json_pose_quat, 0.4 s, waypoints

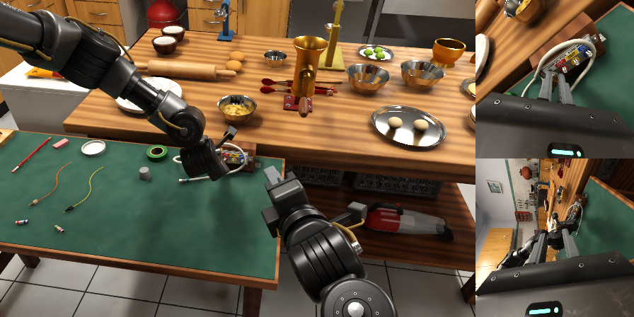R 513 38 257, 40 88 -25, 21 -36 -91, 30. L 595 349 54, 54 54 -64, 10 -80 -59, 11. Camera 194 -265 683, 47 60 -65, 80 -60 2
{"right": {"position": [0.513, 0.038, 0.257], "rotation": [0.566, -0.790, 0.034, -0.231], "gripper": 0.030}, "left": {"position": [0.595, 0.349, 0.054], "rotation": [0.310, -0.906, 0.043, -0.286], "gripper": 0.011}}

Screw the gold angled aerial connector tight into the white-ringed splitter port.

{"left": {"position": [0.594, 0.350, 0.054], "rotation": [0.408, -0.789, 0.445, -0.115], "gripper": 0.006}}
